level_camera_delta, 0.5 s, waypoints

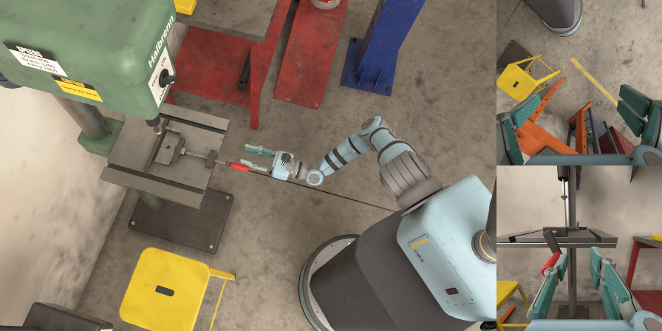R -6 1231 522, -96 -2 29, 29 0 96, 38. L 110 941 -295, 0 100 0, 47 0 -88, 120. Camera 2156, 0 93 37, 100 0 0

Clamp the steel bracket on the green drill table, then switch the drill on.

R492514476500500498501 L499501500500500500500
